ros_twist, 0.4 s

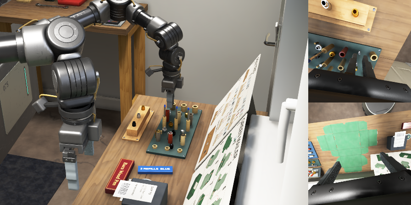R 459 -424 383, 0 0 -100, 0 100 0, 110. L 557 417 64, 0 0 -100, 12 99 0, 17. Base. Camera 726 -1231 1022, -12 86 -50, 99 14 1

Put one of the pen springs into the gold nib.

right_twist: {linear: {x: 0.000, y: 0.000, z: 0.000}, angular: {x: 0.00, y: 0.00, z: 0.00}}
right_gripper: {position: 0.110}
left_twist: {linear: {x: 0.001, y: 0.000, z: -0.004}, angular: {x: 0.00, y: 0.00, z: 0.00}}
left_gripper: {position: 0.017}
cmd_vel: {linear: {x: 0.000, y: 0.000}, angular: {z: 0.000}}
